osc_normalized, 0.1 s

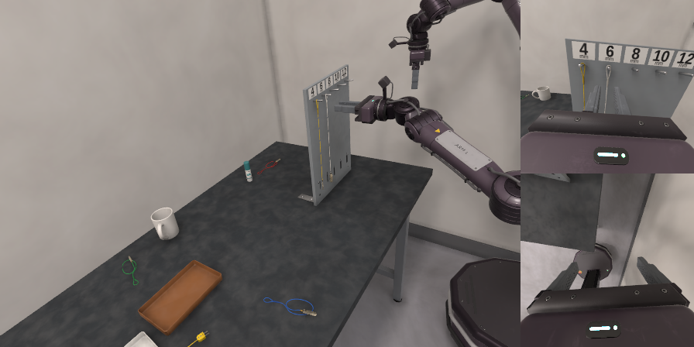R 466 -230 337, 0 0 -100, 0 -100 0, 110. L 680 122 368, 97 -25 0, -25 -97 0, 24. Base. Camera 458 1138 736, 42 -76 -49, -90 -40 -16

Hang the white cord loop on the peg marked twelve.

[0.000, 0.000, 0.000, 0.000, 0.000, 0.000, -1.00, 0.000, 0.000, 0.000, 0.000, 0.000, 0.000, 0.57, 0.000, 0.000, 0.000]
